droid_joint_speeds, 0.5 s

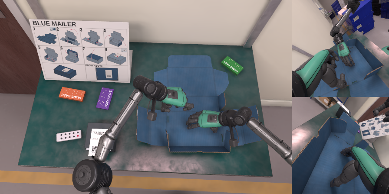R joints 63 33 -64 86 84 -61 -41, 523 -31 795, 1 3 -100, 17 98 3, 96, tips 15 -11 123, 22 106 124, 4 107 125, -12 107 122, -28 103 103. L joints 77 37 -56 80 103 -81 -50, 546 99 955, -5 -10 -99, -5 99 -10, 30, tips 16 -16 107, 16 -79 108, 6 -43 74, -10 -40 66, -22 -39 60. Torso joints 218. Base. Camera 210 210 1848, 40 1 -91, 2 -100 0

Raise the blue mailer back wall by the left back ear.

[0.00, 0.00, 0.00, 0.00, 0.00, 0.00, 0.00, 0.00, 0.000, 0.000, 0.000, 0.000, 0.000, 0.000, 0.000, -0.002, 0.001, 0.000, 0.000, 0.000, 0.000, 0.000, 0.000, 0.00, 0.00, 0.00, 0.00, 0.00, 0.00, 0.00, 0.39, 0.001, 0.036, 0.032, 0.005, -0.042, 0.033, -0.003, -0.051, 0.081, -0.004, -0.027, 0.075, 0.000, -0.006, 0.053, 0.000, 0.000, 0.000, 0.000]
